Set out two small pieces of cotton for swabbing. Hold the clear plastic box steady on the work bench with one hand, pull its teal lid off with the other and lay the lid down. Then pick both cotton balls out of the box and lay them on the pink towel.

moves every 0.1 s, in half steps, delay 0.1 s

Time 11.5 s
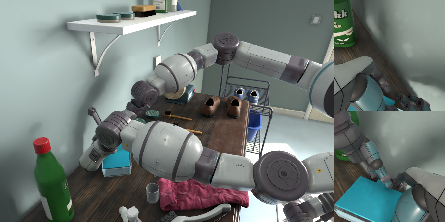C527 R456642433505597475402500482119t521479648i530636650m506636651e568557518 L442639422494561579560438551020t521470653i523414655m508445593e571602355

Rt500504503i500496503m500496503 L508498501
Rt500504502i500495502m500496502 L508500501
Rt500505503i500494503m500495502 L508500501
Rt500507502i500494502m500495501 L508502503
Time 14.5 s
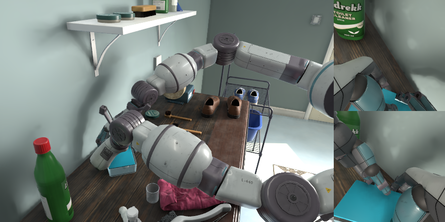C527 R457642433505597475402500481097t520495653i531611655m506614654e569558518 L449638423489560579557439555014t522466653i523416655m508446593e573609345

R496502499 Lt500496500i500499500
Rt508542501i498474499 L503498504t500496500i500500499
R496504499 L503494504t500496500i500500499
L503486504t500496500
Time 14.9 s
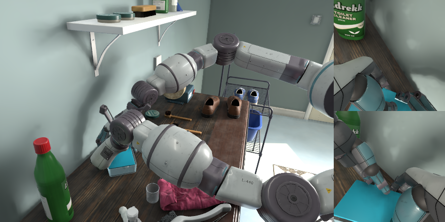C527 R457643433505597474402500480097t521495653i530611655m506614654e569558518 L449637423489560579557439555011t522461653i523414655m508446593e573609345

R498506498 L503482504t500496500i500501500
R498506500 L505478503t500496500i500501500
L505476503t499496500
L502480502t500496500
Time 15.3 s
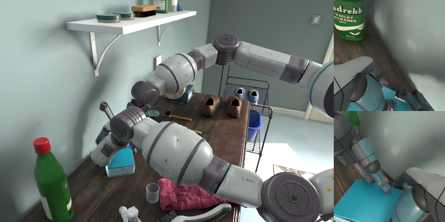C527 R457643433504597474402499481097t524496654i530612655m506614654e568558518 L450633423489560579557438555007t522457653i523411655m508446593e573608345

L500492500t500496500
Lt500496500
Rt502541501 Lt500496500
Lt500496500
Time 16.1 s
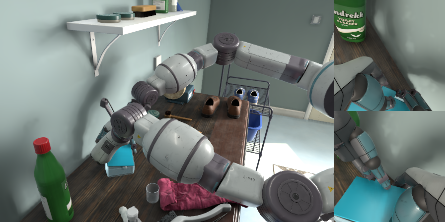C527 R456643433504597474402499481097t524496654i530612655m506614654e568557518 L450631423489560579557439555000t522449652i523415655m508446592e573606343

Rt501541501 L509472476m500500496
L511468476m500500496
L508460475m500500496
L506448473t500497499m500500496
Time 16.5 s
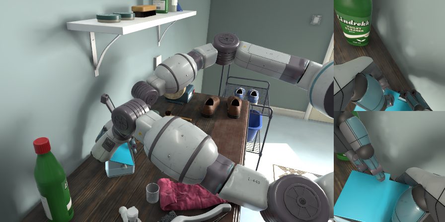C527 R456643433504597474402499481097t523496654i530612655m506614654e568557518 L452625419489560579557438555000t522444650i524422653m508446586e573605338

Rt500540501 L504440475m500500496
L505436479t500496499m500500496
L503438481t500500501i500499501m500500496
L501440482t500503501i499496501m500499497
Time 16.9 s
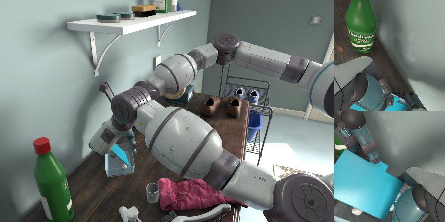C527 R456643433504597474402499482097t523496654i529612655m505614654e568557518 L453612414489560579557438555000t521444651i524422653m508446581e573600335

L502450484t501501501i500498501
Rt499540501m501485499 L502464488e497474490
L501484494t500499500i500502500m500499500
Lt499506502i499498501m500501511
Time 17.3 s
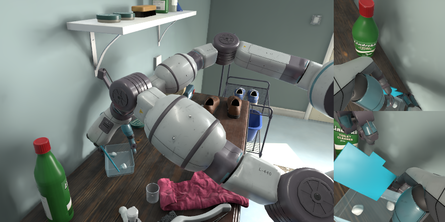C527 R456643433504597474402499482097t522496654i529612655m506614655e568557518 L454605411489560579556438555000t522445651i524420654m508445580e573595334

L498502502t499503502i500501501m500501513
L498500502i500502501
Li501505500
Li500506500
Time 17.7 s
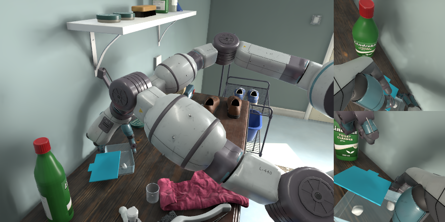C527 R456642433504597474402499482097t522496654i529612655m506614655e568557518 L454605412489560579557438555000t521448653i523422655m508446592e573595334

Lt500501500i500502500m500500501
Lt500513502i500491502m500499506
Lt499536504i499469503m498488536
Lt501546502i502461501m497456557
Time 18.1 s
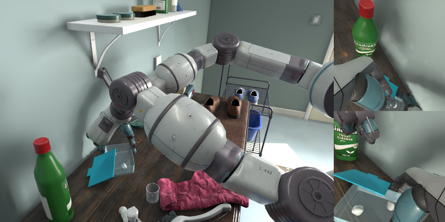C527 R456642433504597474402499482097t522496654i529612655m506614655e568557518 L454605412489560579557438555011t521461656i523413657m508446603e573595334

Lt501550497i504466499m497429552
Lt501534495i506476496m499436527
Lt500522495i505483496
Lm501486499
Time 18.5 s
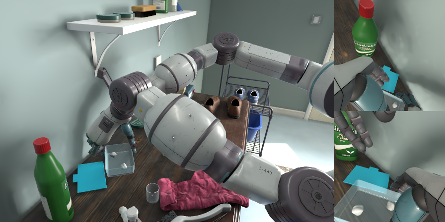C527 R456642433504597474402499482097t522496654i529612655m506614655e568557518 L454605412489560579557438555114t522510653i529375655m506375655e573595334

hold
L498502500498502500500m500497500
L497506496494506501500
L497510494488512502500
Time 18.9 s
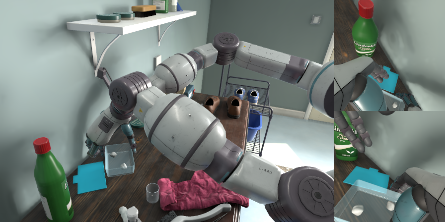C527 R456642433504597474402499482097t522496654i529612655m506614655e568557518 L454605411490561578558440555119t521514652i530370653m506369654e573594334

Rt499540501i500473499 L497516490482518505500
L496518488479524507500
L494522487477526507500
L494522487475528508500
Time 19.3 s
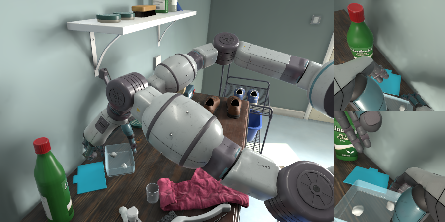C527 R456642433504597474402500482097t521496654i530612655m506614655e568557518 L453609409499572570568450553119t521514652i530370653m506369654e572592336

L494522489475528508500
L496522486475528508500
L496522488475528508500
L496522488475528508500
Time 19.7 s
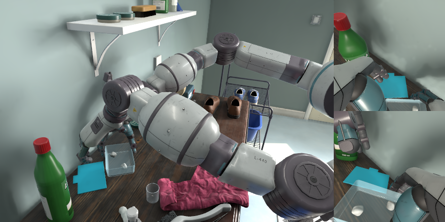C527 R456642433504597474402500482097t521496654i530612655m506614655e568557518 L453614405507583555581463546119t521514652i530370653m506369654e571589338

L497524490475528506500
L496524488475526506500
Rt501540501 L496524488475526508500
L496522488475528508500
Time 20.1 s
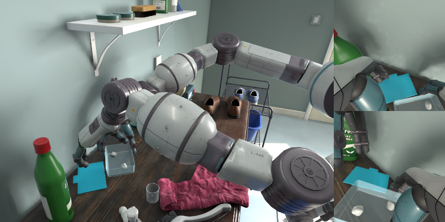C527 R456642433504597474402500482097t521496654i530612655m506614655e568557518 L453619402512592537590474535119t521514652i530370653m506369654e571588340

L498524488475528508500e500492498
L499522490475528508500
L498522488477526507500
L499522490479524505500
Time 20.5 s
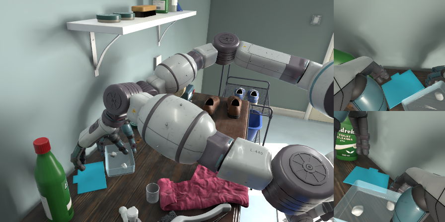C527 R456642433504597474402500482097t521496654i530612655m506614655e568557518 L452623399513598518597484520119t521514652i530370653m506369654e571587340

L497518492484518504500
Rt502540501 L500510498490512503500
L500504498
L500502498498500500500
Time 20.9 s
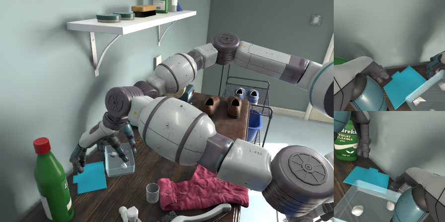C527 R456642433504597474402500482097t521496654i530612655m506614655e568557518 L452626398512599508599487512119t521514652i530370653m506369654e571588339

hold
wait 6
Rt503539501
hold
hold
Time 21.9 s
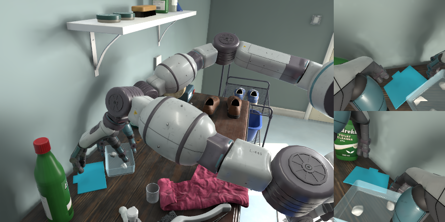C527 R456643433504597474402500482097t522496654i530612655m506614655e568557518 L452626398512599508598487512119t521514652i530370653m506369654e571588339

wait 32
Rt502535501i498475499m500486499 Lt500495501i500504501m500501500
R500504500t501516502i499489500m500494500 Lm500505500
Rt500499500i501500500m500500501 Lt500496501i500504501
R500502500i501501500m500501500 L498502500m500504500
R502498500 L490506499498496502500
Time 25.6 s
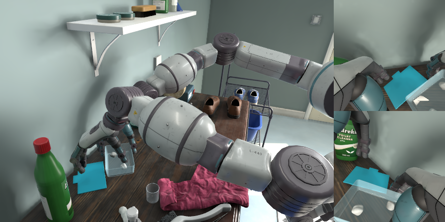C527 R456643433504597474402500482101t522493653i531614655m506616655e568557518 L452626398512599508598487512115t522509653i530375654m506374654e571588339

R500494500t500500501i500501500m500501499 L481512497495490507500
R500478502t500499501m500502500 L475518496493486509500
R499458504t500496499i500506500m500507500 L471520494492482511500
R499434506t500492497i499511500m500514500 L467522495490480512500
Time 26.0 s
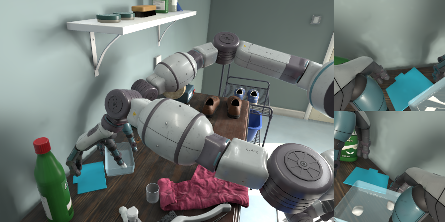C527 R456638433505597475402500482106t522492653i531617655m506619655e569555518 L447629397506600505597493522114t522509653i530375654m506374654e570588343

R502424514t500488495i499517498m500514499 L469524496490482512500
R511426535502500502500t500487494i499514496m500513497 L475534498492486511500
R523442559506500501500t499488493i500511494m500510495 L483542496495490509500
R532458580508502501500t499493495 L492546497
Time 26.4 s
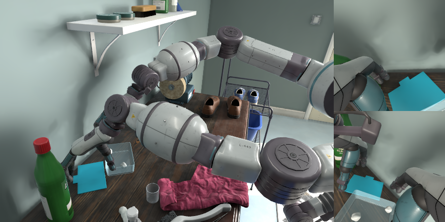C527 R458624440504597476402499482119t522477647i530633652m506635652e574549524 L442636395499600500595501532114t522509653i530375654m506374654e570590349

R538470592510502501500t500497498i500506496m500504497 L496542501
R540478597510502501500t500501501 L500536502e500514500
R540480597510500501500t501502501 L500528502e500506500
R540480597510502499500t500502502 L500518500
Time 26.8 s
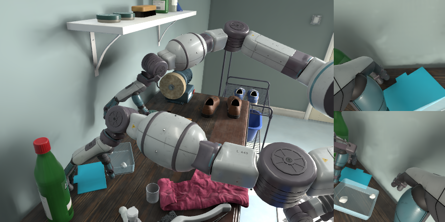C527 R466619459502599483401499484119t522476646i530639648m506639649e585545537 L441643395499600499594502533114t522509653i530375654m506374654e570593350

R540478597512502498500t500501501 L500514500
R540478597512502500500 L500510500
R540480597510500501500t500501500e557506558
R541480599510502501500e559512558
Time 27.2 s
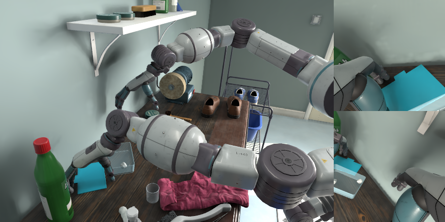C527 R475614482501600491401499485119t522477647i530639648m506639649e596544550 L441646395498600500595502533114t522509653i530375654m506374654e570594350

R540480597510502501500
R538478594510502501500
R535482586510502499500
R528486569510502499500
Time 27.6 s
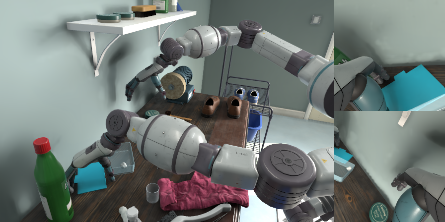C527 R481611500500600497401499486119t522477647i530639648m506639649e608546560 L441645395498600500595502533114t522509653i530375654m506374654e570594350

R519490546
R509496523504500499500
hold
R500500500
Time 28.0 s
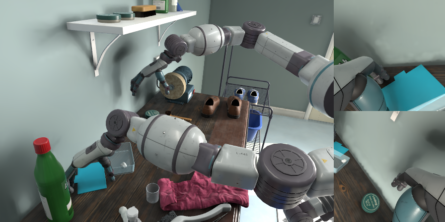C527 R484610506500600500401500486119t522477647i530639648m506639649e612547563 L441645396498600500595502533114t522509653i530375654m506374654e570594350

hold
Lt500496500i500502500m500502500
L500502500t500493500i500506500m500505500
L500506500m500505500
Lt500494500i500505500m500505500
L500504500t500493500i500505500m500505500
